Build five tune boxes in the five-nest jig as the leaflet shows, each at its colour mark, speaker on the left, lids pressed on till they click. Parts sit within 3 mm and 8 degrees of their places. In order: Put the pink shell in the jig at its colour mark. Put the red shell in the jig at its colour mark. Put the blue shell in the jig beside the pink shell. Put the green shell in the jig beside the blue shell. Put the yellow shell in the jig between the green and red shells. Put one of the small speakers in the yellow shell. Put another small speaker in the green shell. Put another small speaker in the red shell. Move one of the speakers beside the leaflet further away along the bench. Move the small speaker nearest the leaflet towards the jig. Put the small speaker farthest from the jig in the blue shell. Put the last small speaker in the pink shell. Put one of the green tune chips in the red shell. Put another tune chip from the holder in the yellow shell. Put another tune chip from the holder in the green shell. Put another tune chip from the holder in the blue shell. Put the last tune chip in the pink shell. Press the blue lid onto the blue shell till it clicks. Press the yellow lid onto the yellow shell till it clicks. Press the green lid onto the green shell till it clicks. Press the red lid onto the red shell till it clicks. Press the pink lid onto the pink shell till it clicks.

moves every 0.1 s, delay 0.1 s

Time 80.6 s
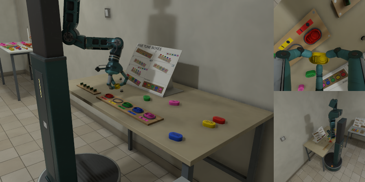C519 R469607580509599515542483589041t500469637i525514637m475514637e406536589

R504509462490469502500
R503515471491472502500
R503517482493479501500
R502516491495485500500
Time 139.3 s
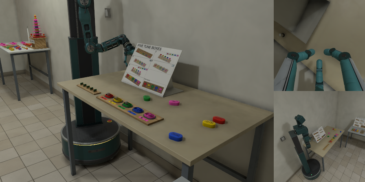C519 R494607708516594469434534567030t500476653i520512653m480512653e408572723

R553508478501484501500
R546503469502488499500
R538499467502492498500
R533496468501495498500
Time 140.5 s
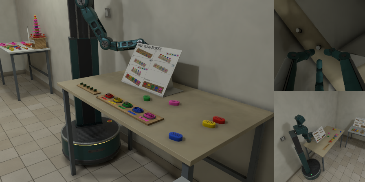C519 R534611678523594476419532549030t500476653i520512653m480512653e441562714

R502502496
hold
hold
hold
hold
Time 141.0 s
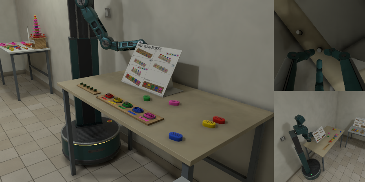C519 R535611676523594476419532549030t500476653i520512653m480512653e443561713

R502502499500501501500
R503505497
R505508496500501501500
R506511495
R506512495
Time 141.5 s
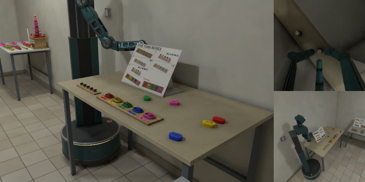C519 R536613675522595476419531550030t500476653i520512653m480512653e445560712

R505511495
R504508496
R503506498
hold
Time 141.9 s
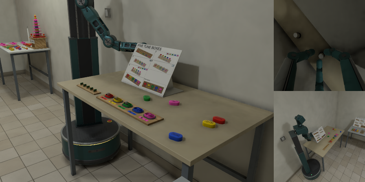C519 R538618673521595476419531550030t500476653i520512653m480512653e448558711

hold
hold
Ri498499501m502499501
hold
hold
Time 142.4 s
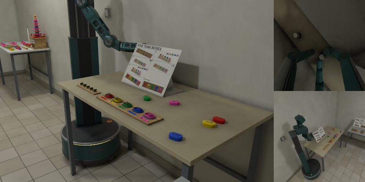C519 R539619673521595476419531550029t500476653i520511653m480511653e449557710

Ri498499500m502499500
Ri498499500m502499500
Ri498499500m502499500
Ri498499500m502499500
Ri498499500m502499500
Ri498499500m502499500
Ri498499500m502499500
Ri498499500m502499500
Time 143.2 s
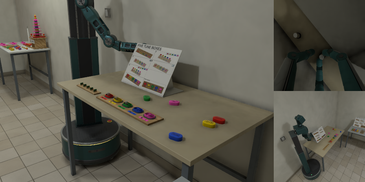C519 R539619673521595476419531550023t500476653i516509654m484509654e449557711

Ri498499500m502499500
Ri498499500m502499500
R500499499i498499500m502499500
R500498499m502499500
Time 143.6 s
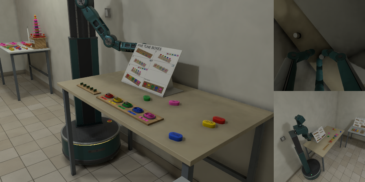C519 R539619673521595476419531550022t500476653i515509654m485509654e449557711

R500496500i498499500
R500493500m502499500
R500489500
R500487500i498499500
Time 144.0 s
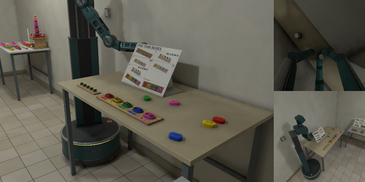C519 R539617673521595476419531550022t500476653i515509655m485508655e449558711

R499486500500501499500
R499486501500502498500
R498484502499503496500
R497482504498504495500
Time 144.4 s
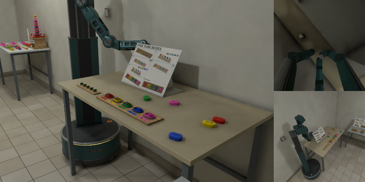C519 R539611673522594475421532551021t500476653i515508655m485508655e447558711

R493485509498504496500
R489490514498503498500
R485498517498501500500
R483503517497500502500
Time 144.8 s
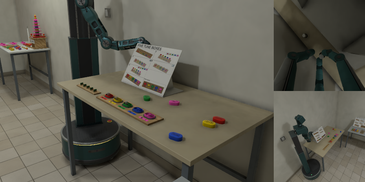C519 R536605677527592472425538554021t500476653i515508655m485508655e442562714

R482506517497500503500
R481506517498500503500
R478506520499502503500
R475505523500503502500
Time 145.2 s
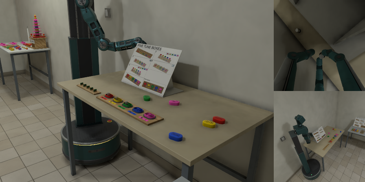C519 R528607684524592468424538553021t500476653i515508655m485508655e436565718

R476505526502504500500
R477505528504505500500
R479504527505505499500
R479503525504504499500
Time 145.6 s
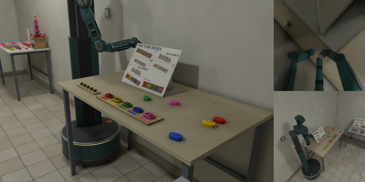C519 R518609695521593469427536558021t500476653i515508655m485508655e427568722

R473501522503504499500
R465499520503505499500
R458501513501507501500
R457506507500507502500
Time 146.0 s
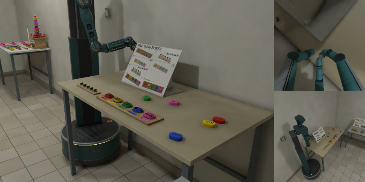C519 R506609705522594472432535565021t500476653i515508655m485508655e417571723

R467511503500505503500
R480513502501502504500
R491509501
hold
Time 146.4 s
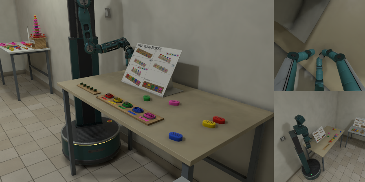C519 R492613707516594471436532569021t500476653i515508655m485508655e407572722

R500500500500500501500
hold
hold
R500500500
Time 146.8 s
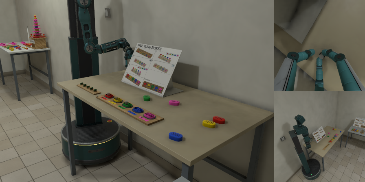C519 R491614707515595472435531570021t500476653i515508655m485508655e407572722

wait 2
R500505500
R500509500
R500511500
R500509500
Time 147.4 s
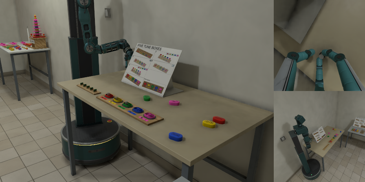C519 R491616707515595472435531570021t500476653i515508655m485508655e407572722

R500506500
R500504500
hold
hold
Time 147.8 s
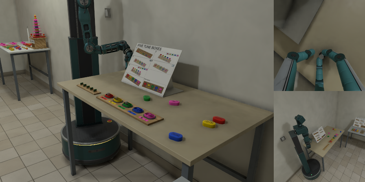C519 R491619707515595472435531570021t500476653i515508656m486508655e407572722

Ri502501500m498501500
hold
Ri502501500
Ri502501500m498501500
Ri503502500
Rm498501500
Rm497502500
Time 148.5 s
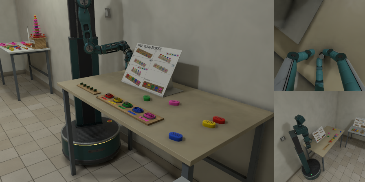C519 R491619707515595472435531570024t500476653i517510656m485509654e407572722

hold
Rm496502501
Rm495503502
Rm495503502
hold
R500499500m494504503
R500493500m493504503
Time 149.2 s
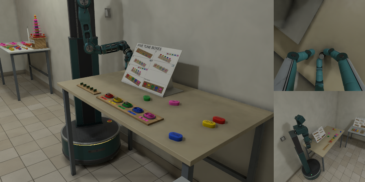C519 R491619707515595472435531570028t500476653i519511656m482510654e407572722

R500487500m493504503
R500487500i501501500m499501500
R500489500i502501498m501500498
R500487500i503502499m500500498
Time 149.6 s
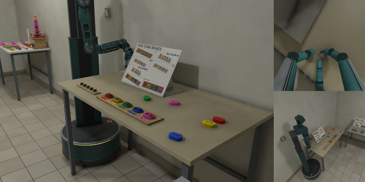C519 R491615707515595472435531570033t500476653i519511656m475514657e407572722

R501485500i503502498m499500498
R500490500i501501499m500500498
R500496500m502499498
Ri500500499m502499498
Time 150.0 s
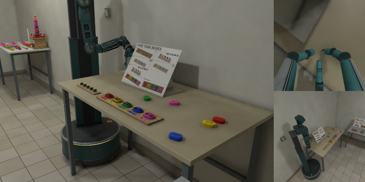C519 R491610707515595472435531570034t500476653i522513654m476514655e407572723

hold
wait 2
R500500499 B500500501
B500500503
R499500499 B500500504
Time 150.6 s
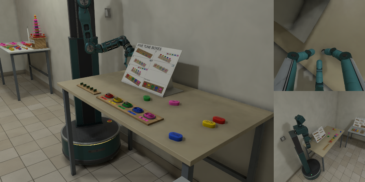C519 R491609707515595472435531570033t500476653i522513653m478513653e408572723

R499500499500501500500 B500500505
R499500498 B500500506
R499500497500501500500 B500500507
R499500496500501500500 B500500508
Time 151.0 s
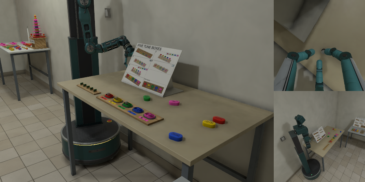C519 R491609708515595472435531569033t500476653i522513653m478513653e408572723

R499500495500502500500 B500500509
R498500495 B500500510
R498500494500502500500 B500500511
R498500494 B500500512
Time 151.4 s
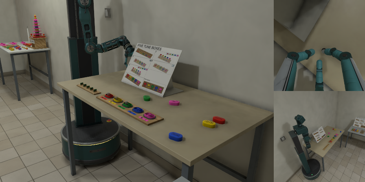C519 R492609708515595472434531569033t500476653i522513653m478513653e408572723

R498500493500502500500 B500500513
R497500492500502500500 B500500514
R497500491500503500500 B500500514
R497500491500503500500 B500500515
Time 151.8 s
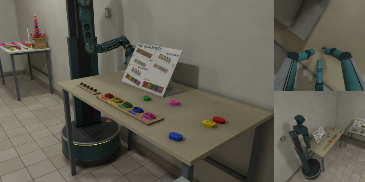C519 R492609709515595472434531568033t500476653i522513653m478513653e408572723

R497500490499503500500 B500500516
R497500490499503500500 B500500517
R496500489500503500500 B500500518
R496500489500503500500 B500500519
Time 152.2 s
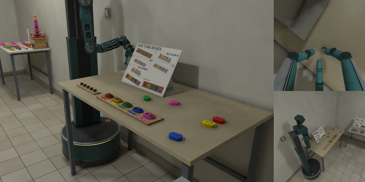C519 R492610709515595472434531568033t500476653i522513653m478513653e408572723

R496500488500504500500 B500500519
R496500487500504500500 B500500520
R496500487500504500500 B500500520
R496500487500504500500 B500500521
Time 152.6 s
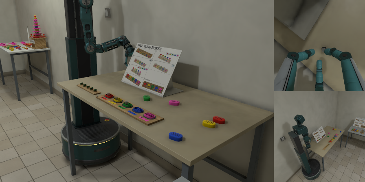C519 R492610710516595472433531568033t500476653i522513653m478513653e408572724

R496500487500504500500 B500500522
R495500486499504500500 B500500523
R495500486499504500500 B500500523
R495500485500505500500 B500500523
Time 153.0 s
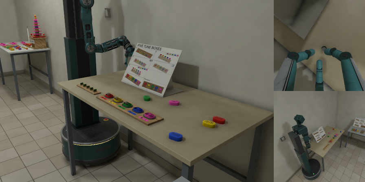C519 R492610710516595472433531568033t500476653i522513653m478513653e408572724

R495500484500505500500 B500500523
R495500484500505500500 B500500524
R495499484500505500500 B500500525
R495499484500505500500 B500500525
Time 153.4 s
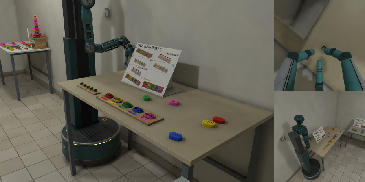C519 R492610710516595472433531568033t500476653i522513653m478513653e408572725

R495500484499505500500 B500500525
R495500484499505500500 B500500525
R494500483500505500500 B500500526
R494500483500505500500 B500500526
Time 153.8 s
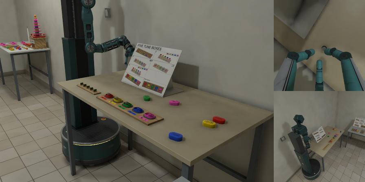C519 R492609711516595472433531568033t500476653i522513653m478513653e408572725

R495500483500505500500 B500500525
R495500482500505500500 B500500525
R494500482500505500500 B500500526
R494500483499505500500 B500500526
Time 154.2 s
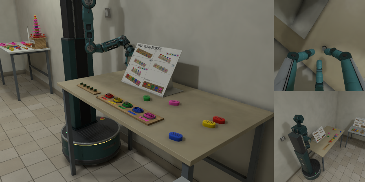C519 R492610710516595473433531568033t500476653i522513653m478513653e408572726

R494500483499505500500 B500500525
R495500483500505500500 B500500525
R495500483500505500500 B500500525
R495500483500505500500 B500500525
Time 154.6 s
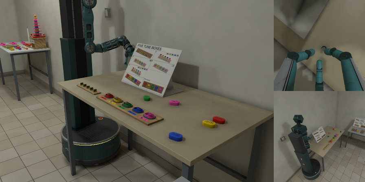C519 R492610710516595473433531567033t500476653i522513653m478513653e407572727

R494500483499505500500 B500500525
R494500483499506500500 B500500525
R494500483500506500500 B500500524
R495500484500505500500 B500500524
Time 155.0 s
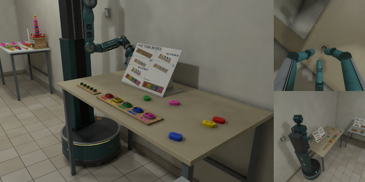C519 R492610710516595472433531567033t500476653i522513653m478513653e407572728

R495500484500505500500 B500500523
R495499484500505500500 B500500523
R495499484500505500500 B500500522
R495500484499504500500 B500500522
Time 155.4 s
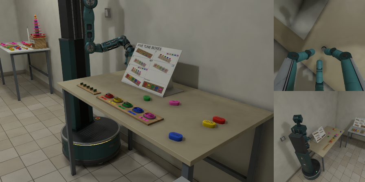C519 R492610710516595473434531568033t500476653i522513653m478513653e407572729

R495500485499504500500 B500500521
R495500486499504500500 B500500521
R495500486500505500500 B500500520
R496500486500504500500 B500500519
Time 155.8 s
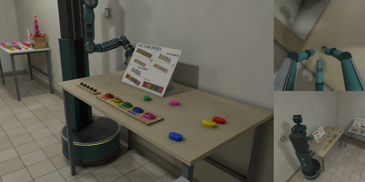C519 R492609710516595472433531568033t500476653i522513653m478513653e407572730

R496500486500504500500 B500500519
R495500487500504500500 B500500518
R496500488500504500500 B500500517
R496500488499504500500 B500500516
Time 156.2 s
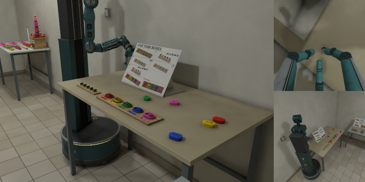C519 R492610709515595472434531568033t500476653i522513653m478513653e406572732

R496500488499504500500 B500500515
R496500489500503500500 B500500514
R497500490500503500500 B500500514
R497500490500503500500 B500500513
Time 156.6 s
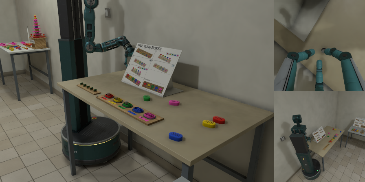C519 R491610708515595472434531569033t500476653i522513653m478513653e406572732

R497500491500503500500 B500500512
R497500491500502500500 B500500510
R497500492500502500500 B500500510
R497500492500502500500 B500500509
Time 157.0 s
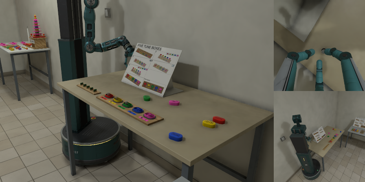C519 R491610708515595472435531569033t500476653i522513653m478513653e406572733

R498499493499502500500 B500500508
R498499494499502500500 B500500507
R498500495500502500500 B500500506
R498500495500502500500 B500500505
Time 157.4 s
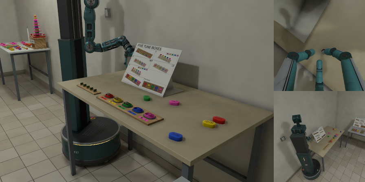C519 R491609707515595471435531569033t500476653i522513653m478513653e406572734

R499500496 B500500503
R499500497500501500500 B500500502
R499500497
R499500498500501500500
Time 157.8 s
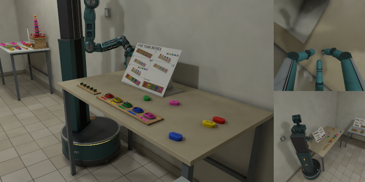C519 R491610707515595471436531570033t500476653i522513653m478513653e406572734

R500500499
R500500499
hold
hold
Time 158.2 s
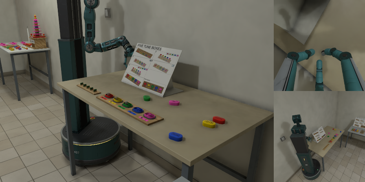C519 R491610706514595471436531571033t500476653i522513653m478513653e406572734

R505489499500502497500
R511475498500504493500
R518461497499505489500
R523451496499506486500
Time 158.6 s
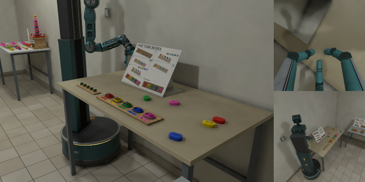C519 R493604705518594471440534572033t500476653i522513653m478513653e408572734

R525446495500508484500
R523446494501509482500
R521446489503513479500
R520448485505517477500
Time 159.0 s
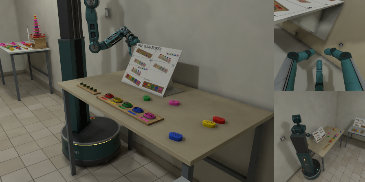C519 R503582703536587468458546578033t500476653i522513653m478513653e417572734

R518455481508519476500
R516464479510520476500
R516471478512521477500
R517475479513521477500
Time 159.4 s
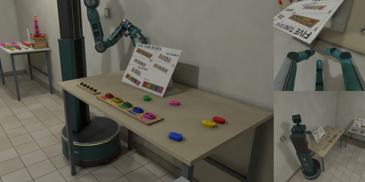C519 R511563696556575464497545589033t500476653i522513653m478513653e429571734

R518478480514520477500
R519480480515520477500
R520480479515520477500
R520480479515519476500
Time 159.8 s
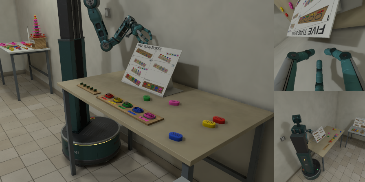C519 R519552687568562460536519591033t500476653i522513653m478513653e441568731

R519480478515519476500
R519480478515519476500
R520480478515518477500
R520480478515517477500
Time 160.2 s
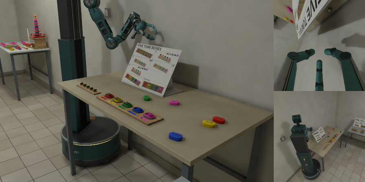C519 R528543677575546451561482577033t500476653i522513653m478513653e452563727

R520480478515517477500
R520481478516517477500
R518481479515515478500
R517481480514514479500
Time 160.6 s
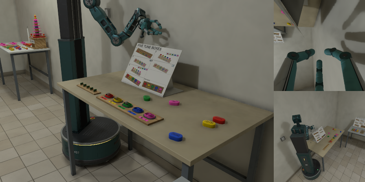C519 R537535667574532441565445552033t500476653i522513653m478513653e463556721

R515482481513513481500
R513483483512512483500
R511484485510511485500
R509486488508509487500
